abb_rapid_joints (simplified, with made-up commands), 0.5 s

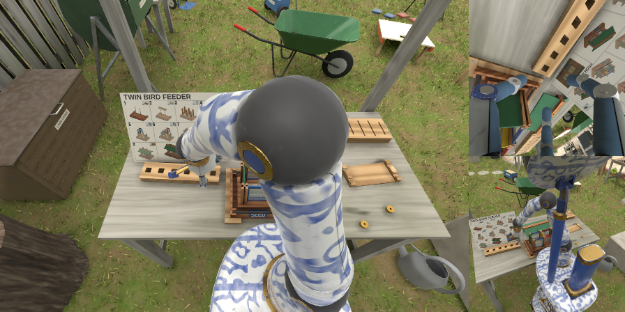R joints -53 17 -10 127 -33 23 72, 412 251 982, 39 2 -92, 92 1 39, 73, tips 0 -45 147, 38 22 147, -38 22 147. Torso joints 579. Base. Head 0 54. Camera 13 151 1593, 59 0 -81, 0 -100 0
MoveAbsJ [-53.5,16.9,-10.5,126.6,-32.7,22.7,72.0], v10, fine, tool0;
g_MoveTo 72.8;
Set_thumb [0.0,-45.0,146.9];
Set_index [38.4,21.8,146.7];
Set_middle [-38.2,21.8,146.8];
Set_torso [578.5];
Set_base [0.0,0.0,0.0];
Set_head [0.0,54.0];

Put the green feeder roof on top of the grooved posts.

MoveAbsJ [-17.4,22.8,2.4,112.7,-10.1,30.9,26.3], v400, fine, tool0;
g_MoveTo 74.1;
Set_thumb [0.0,-45.5,146.9];
Set_index [39.1,22.1,146.6];
Set_middle [-39.0,22.1,146.8];
Set_base [0.1,0.2,0.0];
Set_head [0.1,54.0];
